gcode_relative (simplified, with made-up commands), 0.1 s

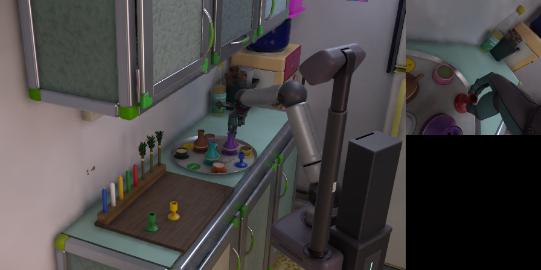R 688 -122 60, 0 1 -100, 87 -50 0, 16, tips 15 31 124, 24 62 125, 6 62 125, -10 43 56, -22 41 51. Base. Camera -867 1236 976, 72 -55 -41, -60 -80 3

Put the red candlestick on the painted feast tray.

G91 G1 X0.2 Y0.0 Z-1.8 A0.0 B0.0 C0.0 S1.7
M100 (thumb) -0.5 -5.7 1.7
M100 (index) 0.3 3.1 1.0
M100 (middle) 0.1 2.2 1.1
